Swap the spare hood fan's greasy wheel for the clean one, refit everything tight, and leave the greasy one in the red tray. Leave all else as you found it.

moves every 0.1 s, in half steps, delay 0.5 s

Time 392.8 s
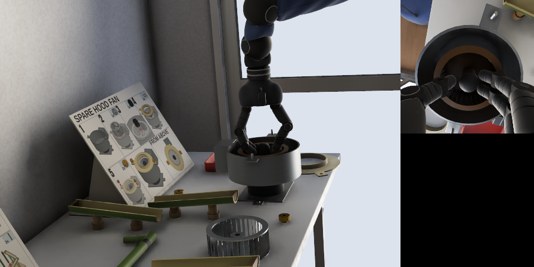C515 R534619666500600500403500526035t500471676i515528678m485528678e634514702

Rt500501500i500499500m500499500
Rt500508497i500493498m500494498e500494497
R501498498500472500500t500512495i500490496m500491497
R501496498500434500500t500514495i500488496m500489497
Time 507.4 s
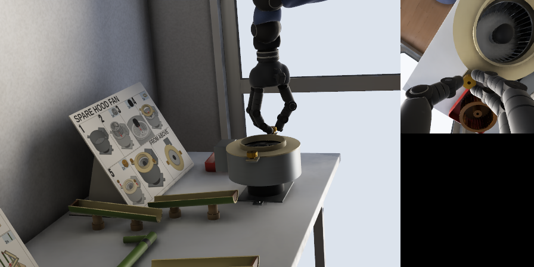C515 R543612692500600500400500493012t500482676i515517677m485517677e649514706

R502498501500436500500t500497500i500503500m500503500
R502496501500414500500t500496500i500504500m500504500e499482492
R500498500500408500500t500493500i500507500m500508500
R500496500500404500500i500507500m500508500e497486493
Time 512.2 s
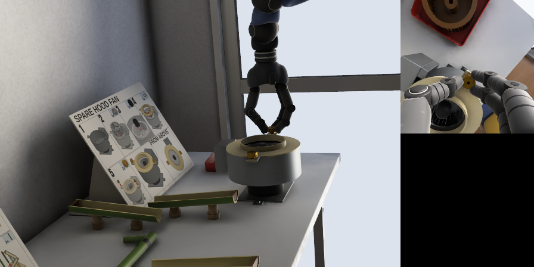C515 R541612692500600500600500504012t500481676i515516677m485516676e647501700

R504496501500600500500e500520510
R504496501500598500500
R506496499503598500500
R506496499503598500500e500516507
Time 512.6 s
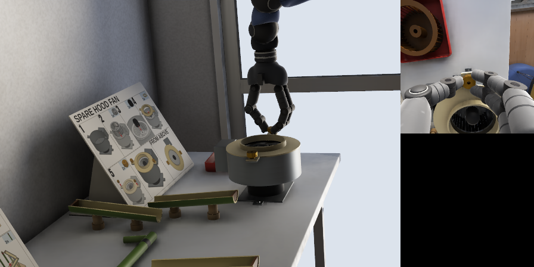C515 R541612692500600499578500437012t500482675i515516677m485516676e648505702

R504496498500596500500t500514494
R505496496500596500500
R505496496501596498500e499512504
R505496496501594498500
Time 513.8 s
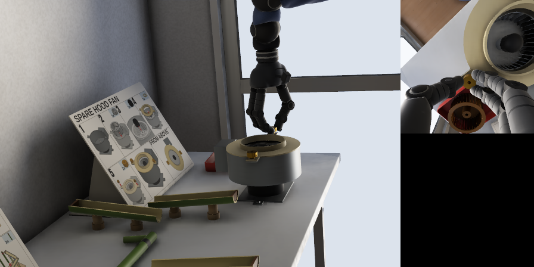C515 R543612692500600500405500470012t500483675i515517677m485516677e649513706

R501496498500490500500t500499500i500501500m500501500e498470486
R501496498500452500500t500498500i500502500m500503500e496468485
R502496501500420500500t500497499i500503499m500504500
R502496501500408500500t500494499i500506499m500507500e497488493
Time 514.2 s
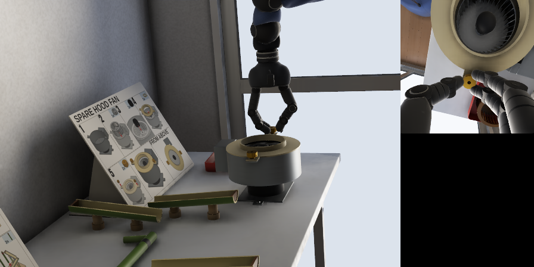C515 R543612692500600500401500514012t500482675i515517677m485516676e649510705

R500496500500404500500t500492500i500507500m500508501
R500496497500404500500t500494501i500506500m500508501
R500498497500408500500i500503501m500504501
R498496499500410500500i500500501m500501501
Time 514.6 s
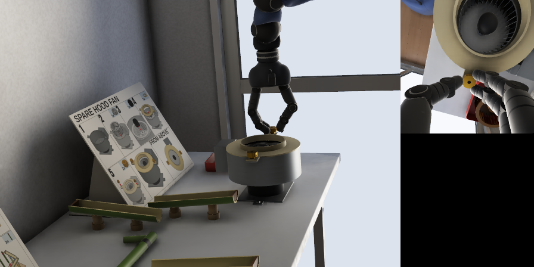C515 R543612692500600500400500493017t500480676i515520678m485518677e649504702

R498496499500408500500
R498496499500408500500i500499500e493488493
R498496499500406500500
R500494497500404500500e493484490
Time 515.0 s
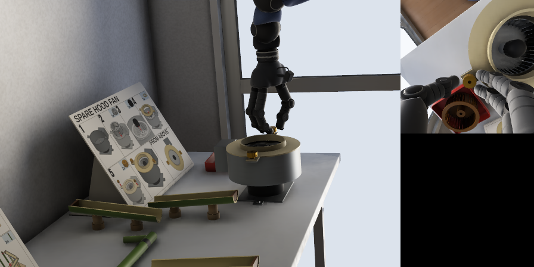C515 R543612693500600500429500430032t500473676i515527677m485527677e649501700

R498498496500404500500
R498496496500402500500e492482487
R500496497500402500500
R499496494500402500500e494482488
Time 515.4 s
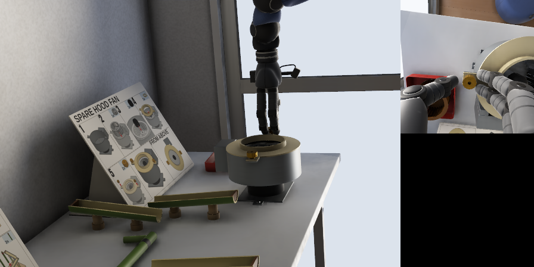C515 R542612693500600500490500401032t500472676i515527678m485527678e648498699

R501498496500400500500
R499496494500400500500e493480485
R501496496498402499500
R502496494500402500500e492478484
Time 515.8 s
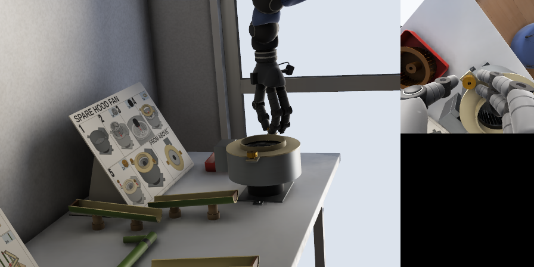C515 R541612693501600500558500419032t500472676i515526678m485527678e647494696

R500496493499400502500
R502496494499402502500
R502496497500404500500e497500498
R502496497500404500500e498506503
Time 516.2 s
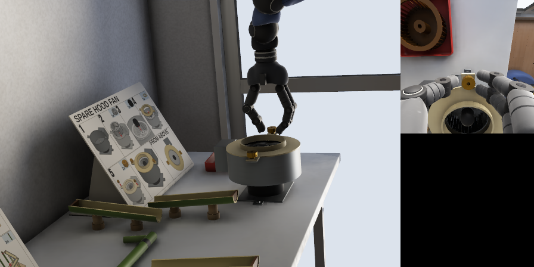C515 R541612692501600500598499480032t500472676i515526678m485527678e645489692

R502496497500404500500e499506504
R502496497500406500500t500506500i500495500m500494500e498504503
R503496495500404500500t500510500e498506503
R503496495498406499500t500505500i500495500e498506503
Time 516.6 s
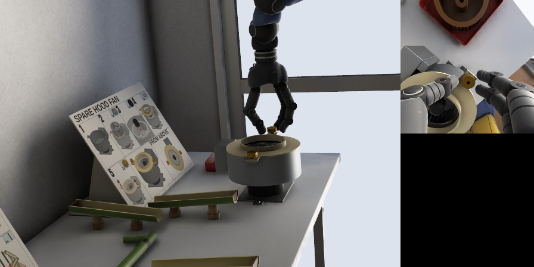C515 R541612692500600500586500551032t500472676i515526678m485527678e645485690

R502496497498436499500t500505500i500495500m500494500
R501496498500474500500t500499500i500495500
Rt500502499i500499499m500499499
R501498498t500508497i500497498m500496498
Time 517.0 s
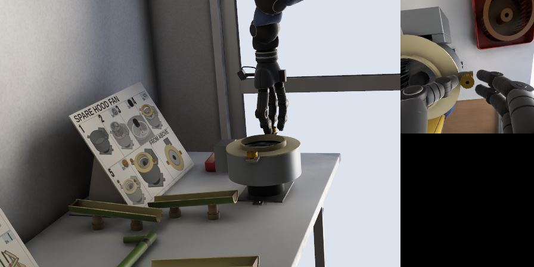C515 R542612692500600500531500595027t500475676i515525678m485525678e645485690

Rt500512495i500494497m500494497
Rt500511496i500495498
R500496497500516500500t500514495i500492498m500493498e503528520
R498496499500554500500t500515494i500491497m500492497e510572549
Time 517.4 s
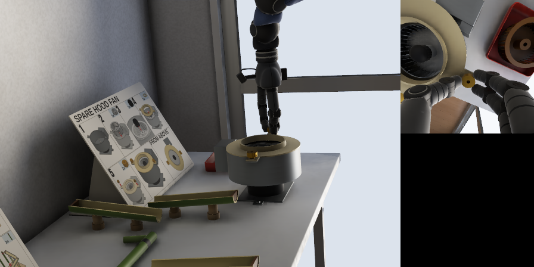C515 R542612691500600500493500600018t500478677i515519678m485518678e645485690

R499496502502586501500t500516493i500489496m500490496e509576550
R499496502502600501500t500516493i500488496
R498496499501602498500i500490497
R497496500501602498500
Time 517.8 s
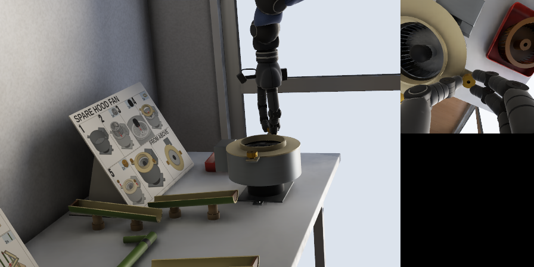C515 R542612691501600500495500600014t500481676i515518677m485516677e646487691

R499496502502602501500i500490496e497522510
R500496503502600501500m500492497
R500496503500596500500e497510505
R500496503500592500500e496504502
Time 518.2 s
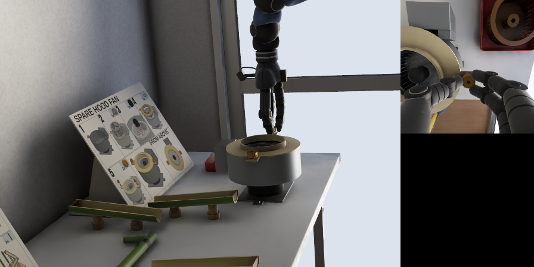C515 R542612691500600500553500585012t500481676i515517677m485515676e647498698

R500496503503594500500
R503496502503596500500t500515494i500491496
R505496503502600501500e503522510
R505496503500602500500
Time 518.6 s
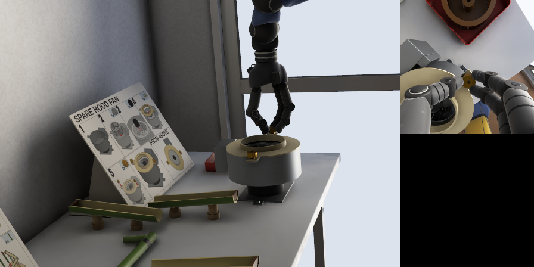C515 R541612691500600500596500527012t500482676i515517677m485515676e647501700

R506496502500600500500e500520510
R506496502501600498500
R506496499503598500500
R506496499503598500500e501518508
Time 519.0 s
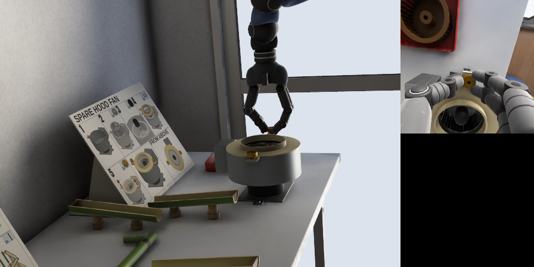C515 R541612692500600500591500459012t500482676i515517677m485516677e648504701

R506496499500598500500
R507496497500596500500e503516507
R507496497500596500500
R505496496501596498500i500488496m500490496
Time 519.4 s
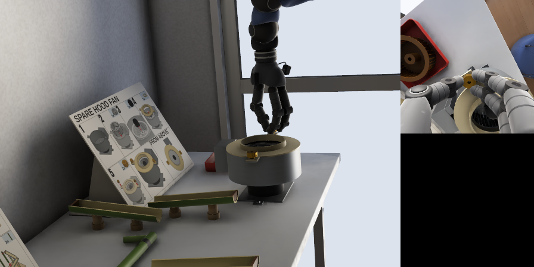C515 R541612693500600500540500408012t500482676i515518677m485516677e648507703

R505496496501598498500e498514506
R505496493503598500500
R503496495502594501500e501514506
R503496495500594500500
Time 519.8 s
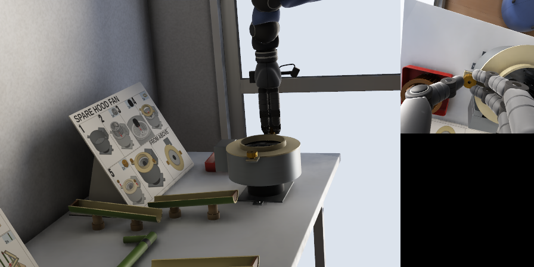C515 R542612693500600500471500404012t500483676i515518677m485516677e649510705

R502496494500592500500e497496498
R501496496500586500500e496482492
R501494496500556500500e497484493
R502496497500526500500t500511496i500491497m500493498e499488494
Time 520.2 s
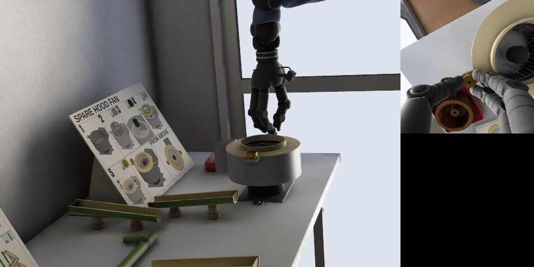C515 R542612693500600500415500448012t500483676i515518677m485516677e649513706

R501496498500510500500t500504498i500497499m500497499e497486493
R501496498500500500500t500499500i500501500m500501500e497480490
R501496498500468500500t500498500i500502500m500502500e496474488
R501496498500430500500t500497500i500503500m500503500
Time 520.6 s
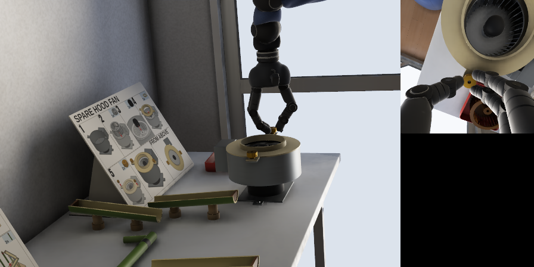C515 R543612692500600500400500509012t500483676i515518677m485516676e649510705

R500496500500412500500t500496500i500504500m500504500e494484491
R500496500500406500500t500493500i500506500m500508501
R501496498500406500500i500506500m500509501e497484490
R501498498500406500500e497496498
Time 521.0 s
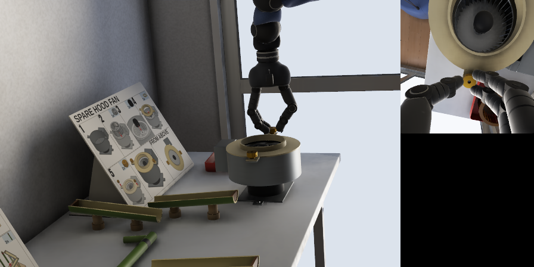C515 R543612692500600499401501512015t500481676i515519677m485517677e649505702

R498496499500408500500i500501501m500503501
R498496499500410500500t500499500
R498496499500408500500m500499500
R498496499500406500500m500499500e496486492
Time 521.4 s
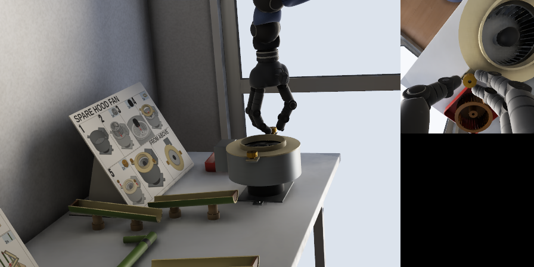C515 R542612693501600500414500449026t500475676i515525677m485523677e649501700

R498496496500404500500
R498496496500404500500e494482488
R498498496500402500500
R500496497500402500500e494482488
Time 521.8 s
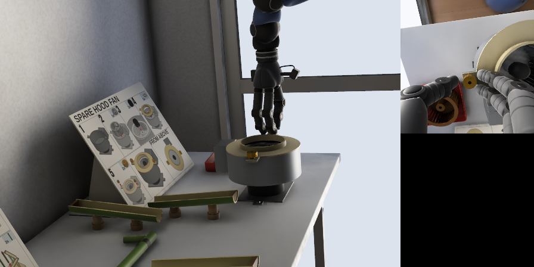C515 R542612693501600500465500406032t500473676i515527678m485527678e648500700

R500496497500402500500
R501496496500400500500e494482488
R499496494497400500500
R499496494498402499500e493480485
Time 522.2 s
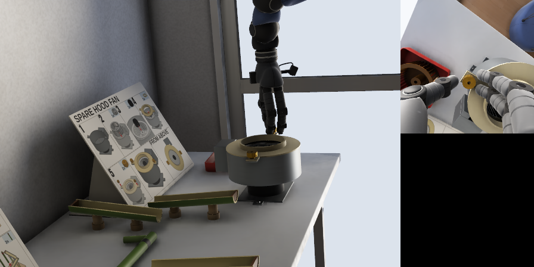C515 R542612693501600500536500407032t500472676i515527678m485527678e647495697

R501498496500400500500
R502496494500398500500e494478484
R502494494500400500500
R502496494499404502500e498494496
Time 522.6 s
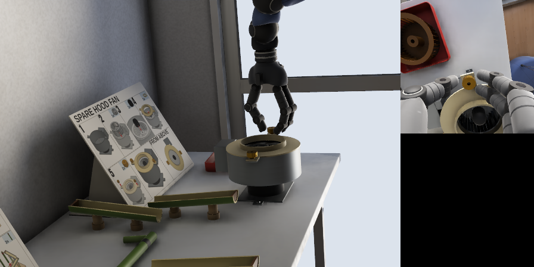C515 R541612693501600500590500456032t500472676i515527678m485527678e646491694

R502498497500406500500e502504504
R502496497500404500500e501508506
R501496496500404500500t500502501i500496500m500497500
R503496495500404500500t500510501i500494500m500495500e499506504
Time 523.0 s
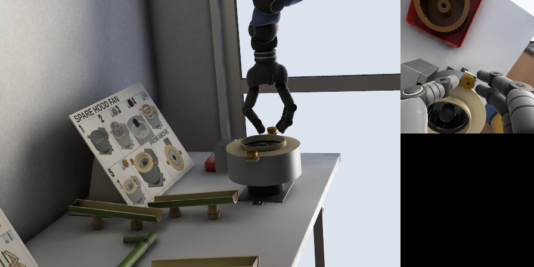C515 R541612692501600500596499528032t500472676i515527678m485527678e644485690

R503496495500404500500t500506500m500495500e500508507
R504498498498422499500t500506500i500494500m500495500
R501496498498460499500t500501500i500495500m500495500
Rt500501500i500499500m500499500
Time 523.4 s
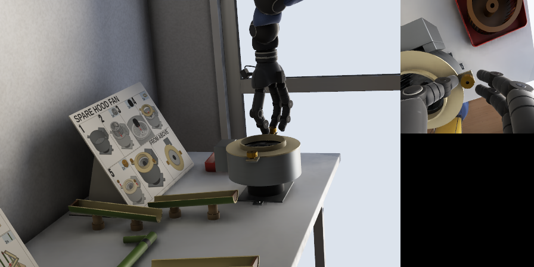C515 R542612692500600500554500584032t500472676i515527678m485527678e645485689

Rt500506498i500497499m500498499
Rt500510496i500495497m500496498
Rt500507497i500497498m500498499
R501496498502504501500t500508497i500496498m500497499e502518511
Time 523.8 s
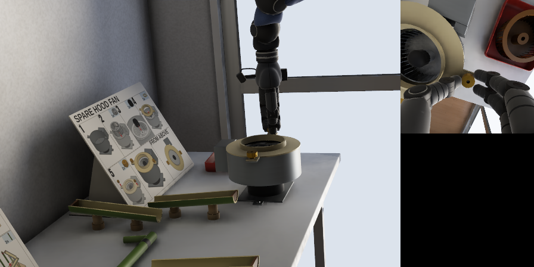C515 R542612691501600500495500600020t500478677i515520678m485521678e645484689

R500496497502536501500t500511496i500493498m500496499e512562543
R498496499500576500500t500514495i500491497m500493498e511582554
R499498502500596500500t500514494i500489496m500490496
R500498500501600498500t500515493
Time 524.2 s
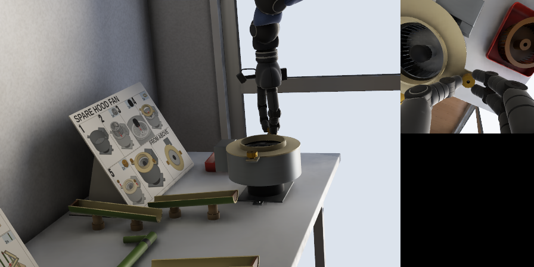C515 R542612691501600500494500600015t500480677i515518677m485517677e645484690

R500498500503602500500t500514494i500492497m500493497
R500498500502602501500t500513494m500494497e499522512
R502496501502600501500t500513495m500494498
R502496501500596500500e497516508
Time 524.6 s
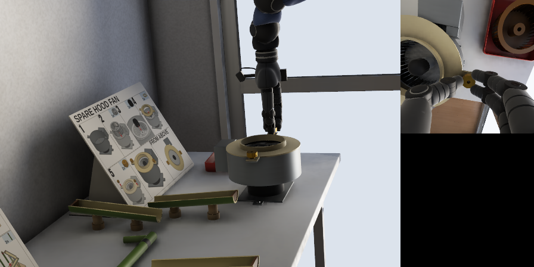C515 R541612691500600500538500592012t500481676i515516677m485516677e647496697

R500498503500592500500t500514494m500493497e495508504
R502496501501592498500
R503496502503596500500e497516508
R503498502502600501500
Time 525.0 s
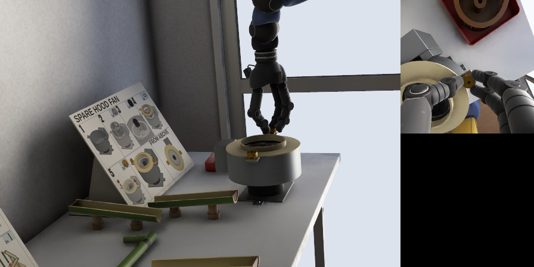C515 R541612692500600500591500542012t500482676i515516677m485516676e648500700

R504496501502600501500e500522510
R504496501500600500500t500515494i500489496m500490497
R504496501500600500500e499520509
R504496501501600498500
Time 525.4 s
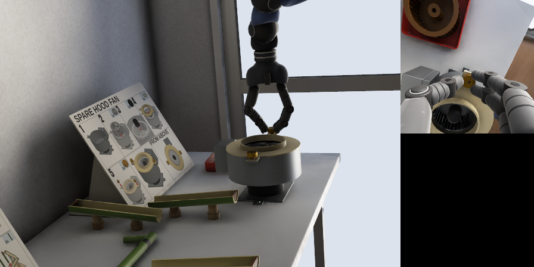C515 R541612692500600500597500475012t500482676i515516677m485517676e647502701

R506496499501600498500m500489496e500516507
R506496499502598501500
R506496499502596501500t500513495i500490496m500490496
R505496496501596498500e498514506
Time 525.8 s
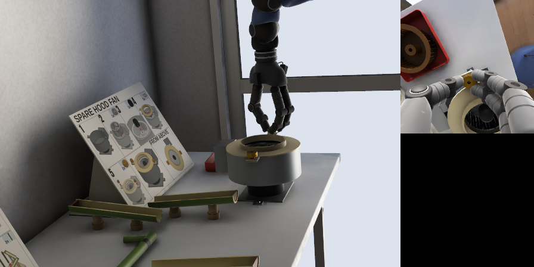C515 R541612693500600500554500416012t500483676i515517677m485517677e648506703

R505496496501596498500t500512496m500491497
R503496495501596498500t500511496e498514506
R503498495500596500500i500490497
R503498495502594501500t500510496i500491497m500492497e501514506
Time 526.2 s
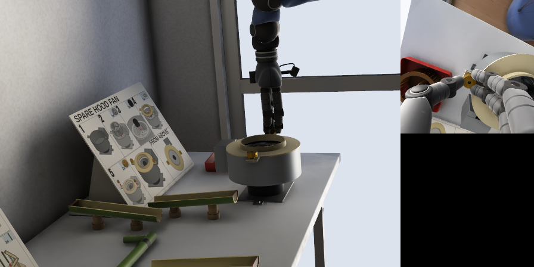C515 R542612693500600500485500401012t500483676i515517677m485517677e649510705

R502496497502590501500t500509496i500492497
R502496497500590500500m500493497e497504500
R501498496500588500500t500508497m500493498e497486493
R501496496501586498500t500509496
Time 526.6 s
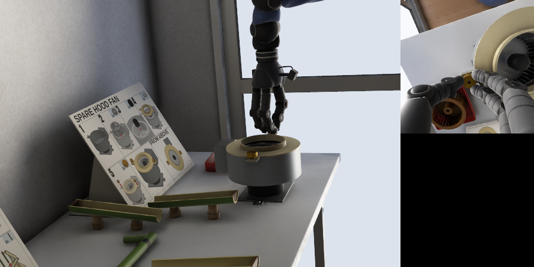C515 R542612693500600500423500436012t500483676i515517677m485517677e649512706

R501496496503588500500t500510496m500493498e496504502
R501498496502592501500
R501496496502594501500e501512506
R501496498500566500500
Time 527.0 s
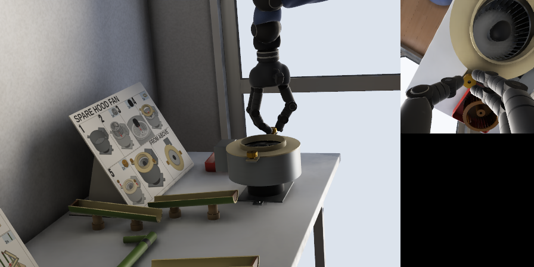C515 R543612692500600500400500497012t500482676i515517677m485517676e649512705

R501496498500528500500
hold
hold
R501496498500498500500t500507497i500495498m500495498e498492496
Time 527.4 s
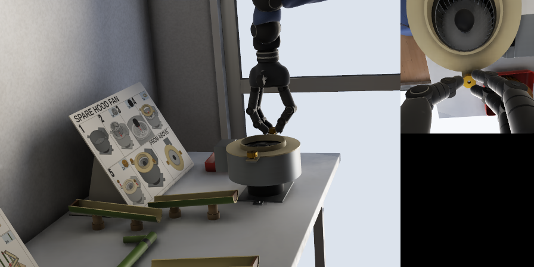C515 R542612691500600500420500561012t500482676i515517677m485517677e649513706

R501496498500496500500t500502500i500499500m500499500e497486493
R501494498500494500500t500499500i500501500m500501500e497484493
R501490498500494500500e499480492
R501472498502494501500t500499500i500502500m500502500e501458481
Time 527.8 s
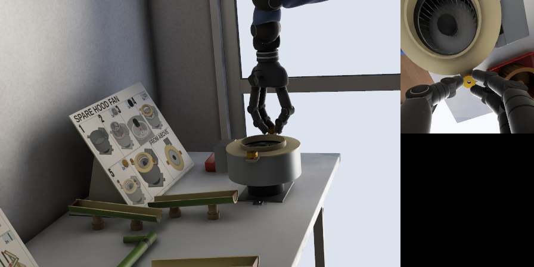C515 R542612691500600500429500570012t500482676i515517677m485517677e649513706

R503446495505490503500t500498500i500503500m500503500e516446477
R514424483517472514500t500490500i500510500m500510501e554456487
R527420472529454525500t500481500i500518500m500519501e592474499
R534422470536444528500t500475500i500524501m500525501
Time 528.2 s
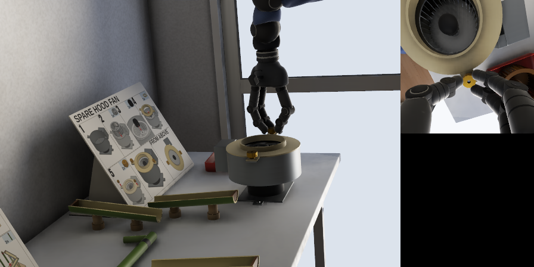C515 R542612692501600500427501568016t500480677i515519678m485518677e649509704

R531428470543440526500t500474500i500526500m500527500
R529432469548440522500
R529432469551446519500e581498496
R528434471544456514500i500504500m500504500e566496493
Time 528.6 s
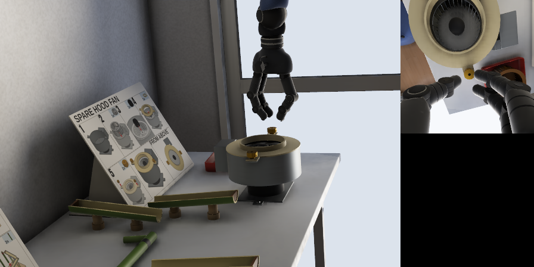C515 R545599689489599511416485552033t500472677i515527678m485526678e660499701

R523442475535468510500
R513466485519484504500
R505488493507496500500
hold
